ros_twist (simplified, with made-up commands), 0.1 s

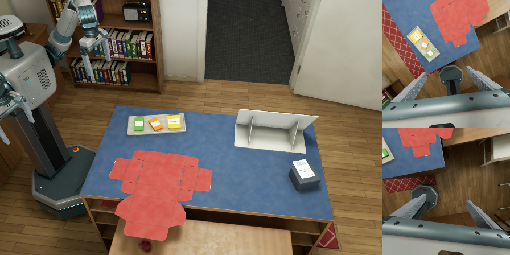R 444 -405 449, 0 0 -100, 0 -100 0, 128. L 568 23 547, 0 0 -100, 0 -100 0, 128. Base. Camera 1502 -940 1429, -29 63 -72, 90 43 1

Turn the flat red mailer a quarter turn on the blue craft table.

right_twist: {linear: {x: 0.005, y: 0.006, z: 0.000}, angular: {x: 0.00, y: 0.00, z: 0.00}}
right_gripper: {position: 0.128}
left_twist: {linear: {x: 0.006, y: 0.006, z: -0.003}, angular: {x: 0.00, y: 0.00, z: 0.00}}
left_gripper: {position: 0.128}
cmd_vel: {linear: {x: 0.051, y: -0.222}, angular: {z: 0.20}}
